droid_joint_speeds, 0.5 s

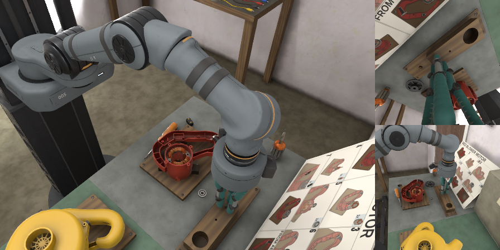R joints -6 3 56 56 -23 81 -25, 700 43 58, -1 0 -100, 8 -100 0, 15. Torso joints 746. Camera 825 -267 670, -43 53 -73, 77 64 2

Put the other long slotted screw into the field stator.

[0.00, 0.00, 0.00, 0.00, 0.00, 0.00, 0.00, 1.00, 0.000]
